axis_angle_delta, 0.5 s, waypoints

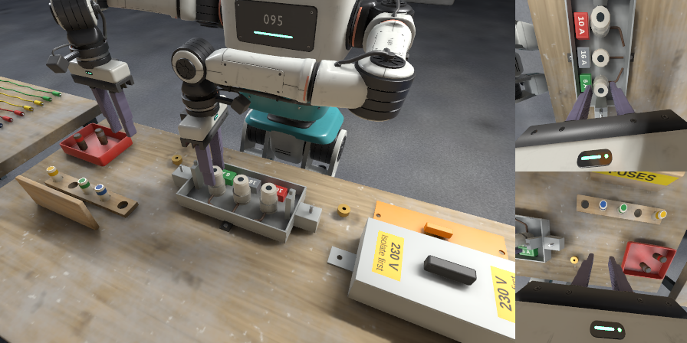R 436 -269 128, 0 0 -100, 4 -100 0, 36. L 426 -19 72, 0 0 -100, 98 18 0, 44. Base. Camera 807 294 521, -65 -34 -68, -45 89 -2

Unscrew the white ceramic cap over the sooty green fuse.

right rotation: -0.57 -0.71 -0.41 0.3
left position: 0.0 0.0 0.0; rotation: 0.00 0.00 -1.00 63.7
base: 0.0 0.0 0.0
